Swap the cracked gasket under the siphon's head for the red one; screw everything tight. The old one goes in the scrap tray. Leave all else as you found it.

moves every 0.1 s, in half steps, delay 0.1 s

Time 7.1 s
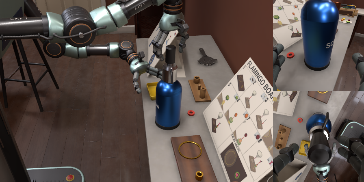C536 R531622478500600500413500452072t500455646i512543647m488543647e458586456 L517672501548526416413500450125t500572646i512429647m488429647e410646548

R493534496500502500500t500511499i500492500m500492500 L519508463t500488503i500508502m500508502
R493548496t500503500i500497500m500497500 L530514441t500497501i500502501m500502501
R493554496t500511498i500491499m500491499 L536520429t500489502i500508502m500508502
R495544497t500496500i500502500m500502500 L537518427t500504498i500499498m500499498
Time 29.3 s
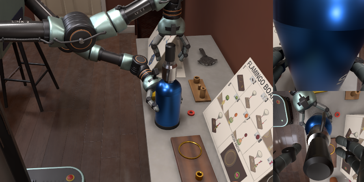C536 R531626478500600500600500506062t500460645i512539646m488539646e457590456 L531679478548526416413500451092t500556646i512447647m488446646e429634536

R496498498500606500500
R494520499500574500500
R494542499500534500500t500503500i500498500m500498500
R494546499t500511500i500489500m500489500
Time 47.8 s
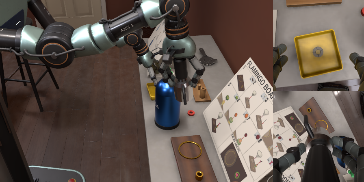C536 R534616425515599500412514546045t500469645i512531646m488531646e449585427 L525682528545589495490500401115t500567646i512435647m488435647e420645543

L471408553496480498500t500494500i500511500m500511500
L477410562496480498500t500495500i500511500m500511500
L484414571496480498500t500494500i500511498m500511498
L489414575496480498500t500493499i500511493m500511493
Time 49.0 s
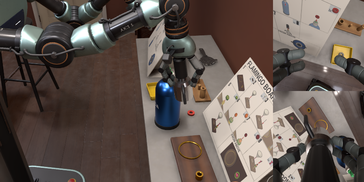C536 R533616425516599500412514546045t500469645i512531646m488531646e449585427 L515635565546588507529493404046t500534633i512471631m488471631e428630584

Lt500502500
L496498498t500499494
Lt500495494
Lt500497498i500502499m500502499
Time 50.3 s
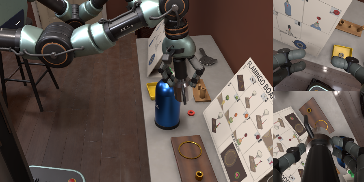C536 R533616424516599500413514547045t500469645i512531646m488531646e449585427 L515634565546588507529493405041t500530630i512472630m488472630e428629584

B499516468
L496498503 B499520457
B499525446
B499529438
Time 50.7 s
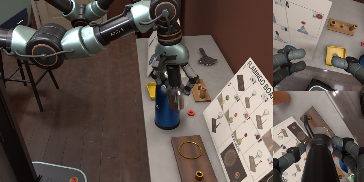C536 R527616414515599498418514555045t500469645i512531646m488531646e444585426 L523634556547588503519493402041t500530630i512472630m488472630e437629584

B499533431
B499536425
B499538421
B499539418
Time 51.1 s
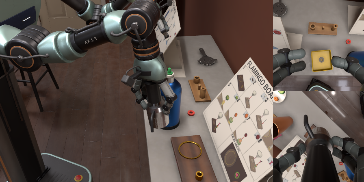C536 R511616396515599495430514570045t500469645i512531646m488531646e432585424 L535634536546588494499493400041t500530630i512472630m488472630e456629581

B500540416
B500540417
B500539418
B499537422
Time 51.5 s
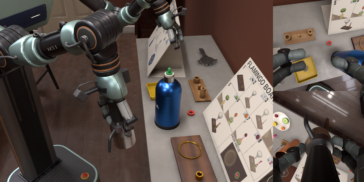C536 R488616380513599492449514585045t500469645i512531646m488531646e418585425 L545634509543588483476493403041t500530630i512472630m488472630e478629572

B499534428
B499532433
B499527442
B499523451
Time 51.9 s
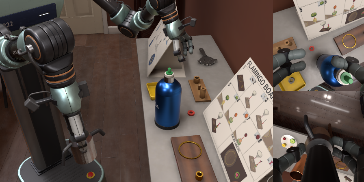C536 R468616371511599489465514593045t500469645i512531646m488531646e406585429 L548634488539588475459493409041t500530630i512472630m488472630e495629560

B499518461
B500513473
B500507484
hold
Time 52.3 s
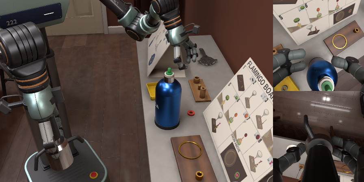C536 R454616367510599488477514596045t500469645i512531646m488531646e400585432 L547634474536588471448493415041t500530630i512472630m488472630e503629552

hold
hold
hold
hold
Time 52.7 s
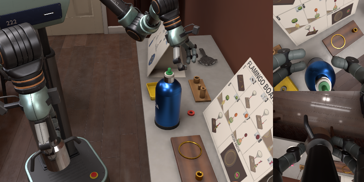C536 R453616367510599488477514596045t500469645i512531646m488531646e399585432 L547634473536588470447493415041t500530630i512472630m488472630e504629551

hold
hold
hold
L506514505498498499500
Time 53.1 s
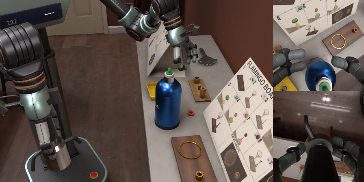C536 R453616367510599488477514596045t500469645i512531646m488531646e399585432 L547634473536588470448493415041t500530630i512472630m488472630e504629551

L519536512497496496500
L536560518498494499500
L547572522500492504500
L548582524507490513500
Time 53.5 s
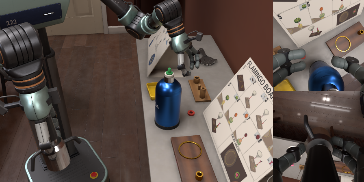C536 R453616367510599488477514596045t500469645i512531646m488531646e399585432 L553643475537588471450492414041t500530630i512472630m488472630e504630556

L543588526513490518500
L531594527519490525500
L518592527519492528500
Rt500524493i500477493 L501590530519492530500
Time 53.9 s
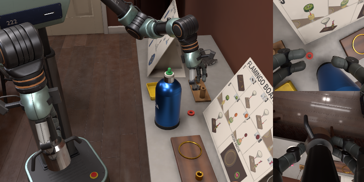C536 R453616367510599488477514596045t500469645i512531646m488531646e399585432 L561663481525595483458494410041t500530630i512472630m488472630e504630556

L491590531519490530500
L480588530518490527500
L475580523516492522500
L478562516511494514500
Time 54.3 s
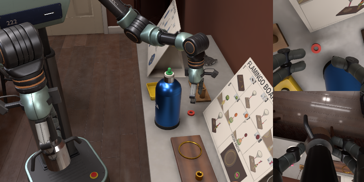C536 R453616367510599488477514596045t500468645i512531646m488530646e399585432 L559682487505600496464498407041t500530630i512472630m488472630e503631549

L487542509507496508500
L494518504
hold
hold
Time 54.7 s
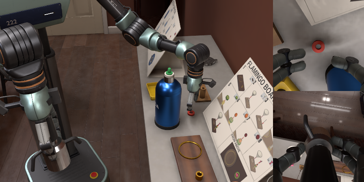C536 R453616367510599488477514596045t500468645i512531646m488530646e399585432 L556690488500600500466500406041t500530630i512472630m488472630e501632546

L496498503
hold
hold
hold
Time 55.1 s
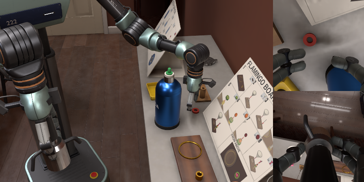C536 R453616367510599488477514596045t500468645i512531646m488530646e399585432 L556690489500600500466500406041t500530630i512472630m488472630e501632546

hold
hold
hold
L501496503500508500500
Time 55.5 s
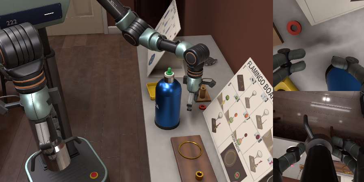C536 R453616367510599488477514596045t500468645i512531646m488530646e399585432 L556690488500600500466500406041t500530630i512472630m488472630e501632546

L506498505500516500500
L512498508500526500500
L513498509500532500500
L515498510500536500500
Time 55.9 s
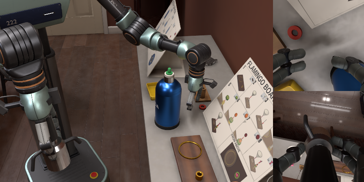C536 R453616367510599488477514596045t500468645i512531646m488530646e399585432 L558690489500600500454500411041t500530630i512472630m488472630e501631546

L517500511500538500500
L516500513498538499500
L516500513498538499500
L516500513501538498500
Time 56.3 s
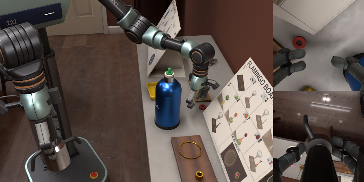C536 R453616367510599488477514596045t500468645i512531646m488530646e399585432 L562691491499600500432500427041t500530630i512472630m488472630e503630546

L516498513501538498500
L516498513500538500500
L515500514500538500500
L515500514500538500500
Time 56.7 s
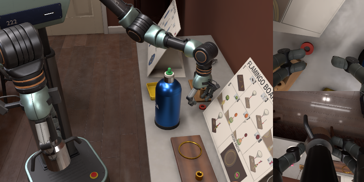C536 R453616367510599488477514596045t500468645i512531646m488530646e399585432 L566691494500600500415500448041t500530630i512472630m488472630e505628545

L513500514500538500500
L513500514498536499500
L510500512498530499500
L507498513500524500500
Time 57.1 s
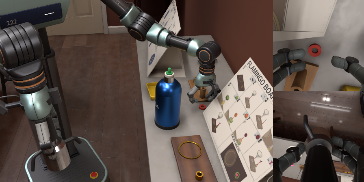C536 R453616367510599488477514596045t500468645i512531646m488530646e399585432 L570692497500600500404500472041t500530630i512472630m488472630e507626545

L503496508500516500500
L500498504501508498500
hold
L497498501500500500500
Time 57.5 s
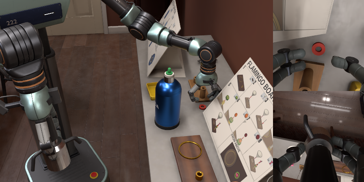C536 R453616367510599488477514596045t500468645i512531646m488530646e399585432 L571692498500600500402500482041t500530630i512472630m488472630e507626546

hold
hold
L495512502t500499500i500501500m500501500
L495528502
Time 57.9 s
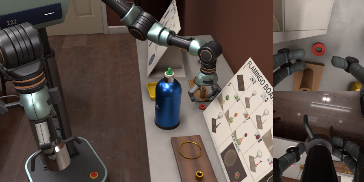C536 R453616367510599488477514596045t500468645i512531646m488530646e399585432 L571692498500600500402500482041t500530630i512472630m488472630e507625545

L495538502
L497534501t500499500i500501500
L497528501
L497520501
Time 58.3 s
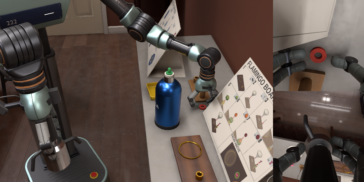C536 R453616367510599488477514596045t500468645i512531646m488530646e399585432 L571700498499600500402499482039t500529630i512472630m488473630e507626543

L496510503
hold
hold
Lt500496500i500504500m500504500
Li500505500m500505500
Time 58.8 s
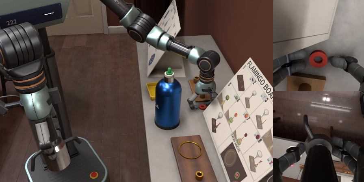C536 R453616367510599488477514596045t500468645i512531646m488530646e399585432 L571703498500600500402500482038t500528630i512473630m488473630e506626541

Lt500496499m500505500
Li500505500m500505500
Lt500498500i500505500m500505500
Lt500498500i500505500m500505500
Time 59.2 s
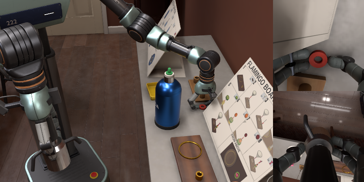C536 R453616367510599488477514596045t500468645i512531646m488530646e399585432 L571703498500600500402500482028t500524629i512479630m488479630e506626541

Lt500497500i500505500m500505500
Lt500496500i500505500m500505500
Lt500500499i500501500m500501500
Lt500497498i500502498m500502498
Lt500494496i500505497m500504497
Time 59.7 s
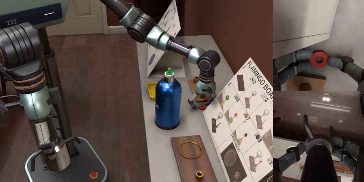C536 R453616367510599488477514596045t500468645i512531646m488530646e399585432 L571703498500600500402500482023t500523630i512483631m488483631e506626541

Lt500493497m500505497
Lt500492497i500507497m500506497
hold
hold
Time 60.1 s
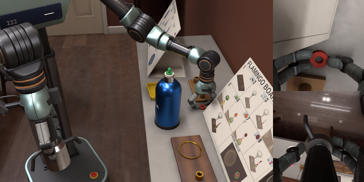C536 R453616367510599488477514596045t500468645i512531646m488530646e399585432 L571703498500600500402500482022t500521629i512483630m488483630e506626541

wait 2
L497488501
L497480501
L496476503
L496476503
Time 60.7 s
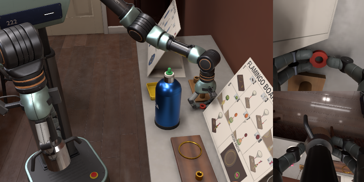C536 R453616367510599488477514596045t500468645i512531646m488530646e399585432 L571701498500600500402500482022t500521629i512483630m488483630e506626542

L497478501
L497478501
hold
hold
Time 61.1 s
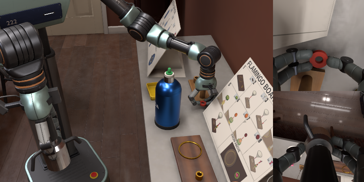C536 R453616367510599488477514596045t500468645i512531646m488530646e399585432 L571698498500600500402500482022t500521629i512483630m488483630e507626544

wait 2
L496496500
hold
L497484501499502497500
L498464504497502492500
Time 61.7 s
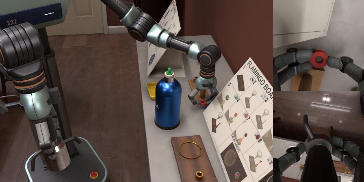C536 R453616367510599488477514596045t500468645i512531646m488530646e399585432 L571697498500600500402500482022t500521629i512483630m488483630e507626544

L497438501494504486500
L496418495490506479500
L495402488489508477500
L490396479488510476500
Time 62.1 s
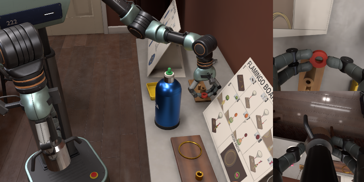C536 R453616367510599488477514596045t500468645i512531646m488530646e399585432 L571686497509600496402509485022t500521629i512483630m488483630e506627553

L489396465489510478500
L483402453489510481500
L482410444490510484500
L475418434488510487500
